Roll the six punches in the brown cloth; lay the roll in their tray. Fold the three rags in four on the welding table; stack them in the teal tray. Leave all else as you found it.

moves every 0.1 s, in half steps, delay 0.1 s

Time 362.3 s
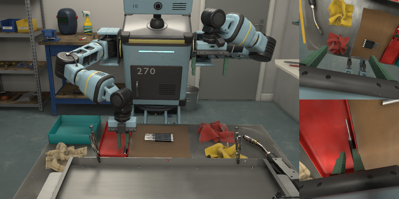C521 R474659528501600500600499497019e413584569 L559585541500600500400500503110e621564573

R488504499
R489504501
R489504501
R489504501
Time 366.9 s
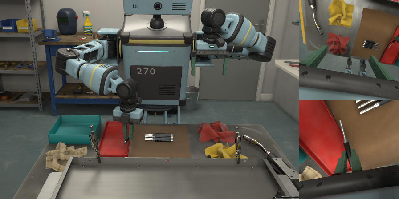C521 R480651533500600500596500471012e414579568 L559585541500600500400500503110e621564573

R525498526500532500500
R527498526500532500500
R529498526502534499500
R530498527502536499500
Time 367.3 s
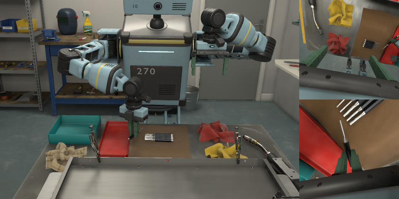C521 R486651539500600500586500449012e417579567 L559585541500600500400500503110e621564573

R530498527500536500500
R530498527500536500500
R530500527500536500500e521494493
R532500526499536498500
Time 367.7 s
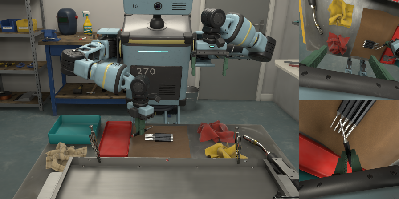C521 R492650544500600500569501428012e420579566 L559585541500600500400500503110e621564573

R533498525499536498500
R531500525500538500500
R530498523500536500500
R532498522500534500500
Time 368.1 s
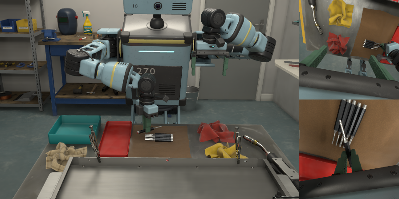C521 R500650550500600500544500410012e427579564 L559585541500600500400500503110e621564573

R531498520500534500500
R530500518500532500500
R530500514500530500500
R528500510500530500500
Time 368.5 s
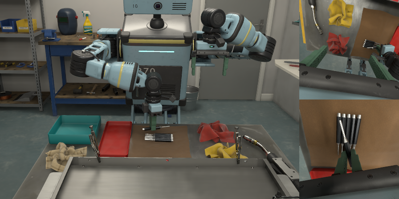C521 R506650554500600500524500403012e431580563 L559585541500600500400500503110e621564573

R527498509499526498500
R526500507499524498500
R526508502500522500500e523500497
R525516501500520500500
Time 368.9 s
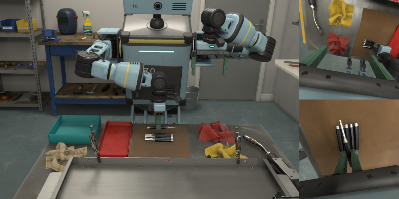C521 R511650555500600500504500400012e436581562 L559585541500600500400500503110e621564573

R518520500500514500500
R509522500
R503518501500502500500
R500514500
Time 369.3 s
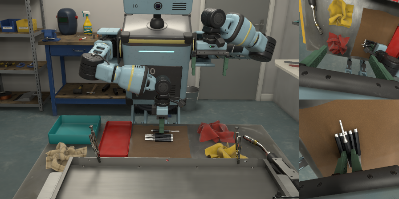C521 R515655555500600500496500400012e441583562 L559585541500600500400500503110e621564573

R500512500
R500508500
R500504500
hold
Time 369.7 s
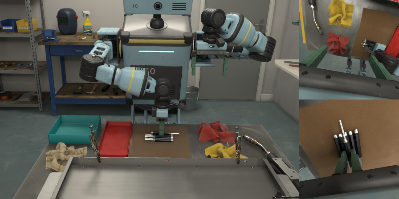C521 R515657555500600500495500400012e441584562 L559585541500600500400500503110e621564573

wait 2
R500500500
R499504498
R499506498
R499506498
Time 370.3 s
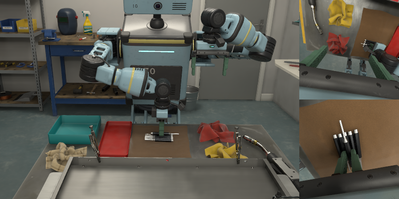C521 R515658555500600500495500400012e441584562 L559585541500600500400500503110e621564573

R501504497
R501504497
hold
hold
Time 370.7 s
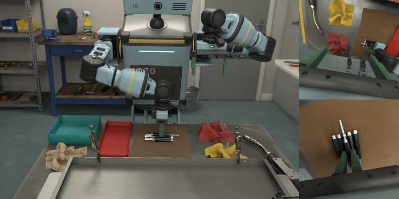C521 R515659554500600500495500400012e441585562 L559585541500600500400500503110e621564573

hold
R500500500500500500510
R500500500500500500507
hold
hold
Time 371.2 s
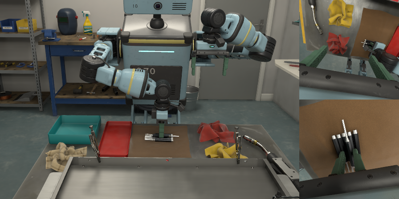C521 R515659554500600500495500400019e441585562 L559585541500600500400500503110e621564573

hold
hold
R500484500 L500512504500506500496
R500470500 L497524508500510500490e511500508
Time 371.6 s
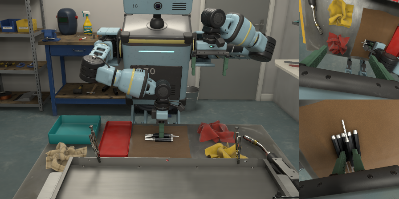C521 R515659554500600500495500400019e441585562 L559585541500600500400500504109e621564573

R500466500 L497532513500516500500e515496512
R499470503 L497536515500520500494e515498512
R496480502 L495538516500522500500e515498512
R495492503 L491538518500522500494e516492514
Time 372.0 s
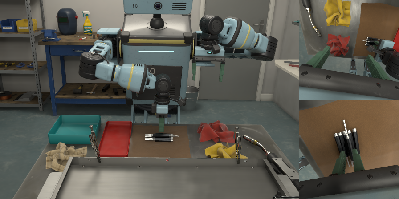C521 R515652555500600500496500400019e440582562 L558592544500600500401500517094e624564575

R492498506 L491538522500524500500e513494511
R490498512500500500503 L492540524500528500493e513496511
R485498515 L491542525501532502500e511506508
R481498516 L490540528501532502493e506512503
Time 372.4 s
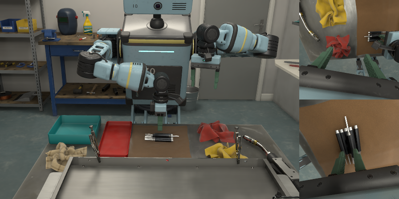C521 R513651556500600500495500400022e439581562 L557601549500600500407500536081e626563577

R479498520 L486542530500534500500
R478498523 L485544532500536500493
R474500525 L485544532500536500500
R474500525502500499504 L485544532500536500494
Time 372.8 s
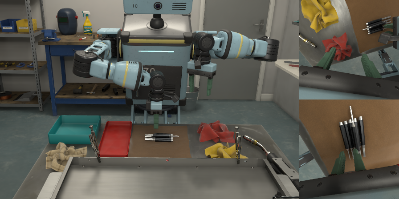C521 R507651562500600500495500400022e433580563 L554611557500600500421500561067e628568577

R473498525 L485546532500538500500
R472498528500498500504 L486546534500538500494
R472500528 L484546535500536500500
R473500530 L484546535500536500494
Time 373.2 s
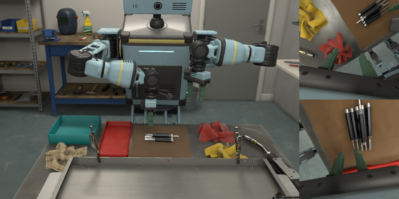C521 R502650567500600500496500400028e428580564 L551620563500600500438500579055e627572577

R474500527 L483546533502536499500e493520490
R474500527500500500503 L483548533502534499495e493518490
R476500528 L484548531500534500500
R478498527 L484548531500532500497
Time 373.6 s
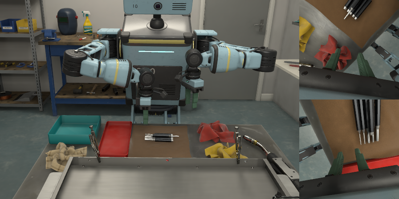C521 R496650573500600500496500400031e423580565 L547630570500600500461500592044e625577575

R480500526e485492506 L486548530500530500500
R481500524 L487548527501528502497
R484504522 L487552527500526500500
R485512523503500501503 L486556525500524500497
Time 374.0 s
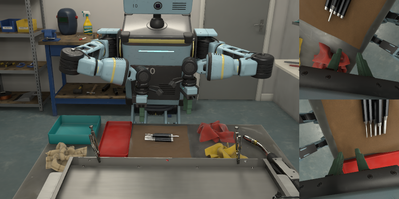C521 R492650578500600499496499400031e419578566 L545641576500600500482500598038e622583573

R488520524 L484558526500522500500
R489526522 L486560525500522500500
R490526519 L488552520500518500500
R492522515 L491538514500512500500
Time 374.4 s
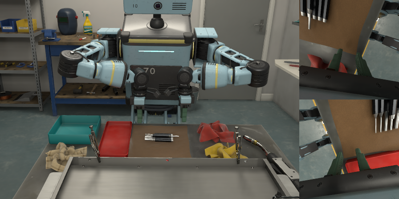C521 R490655583500600500496500400034e417581567 L541654582500600500499500600035e618591571

R496512509 L497520506500506500500
R499504503 L499506503
hold
hold
L500500500500476500500
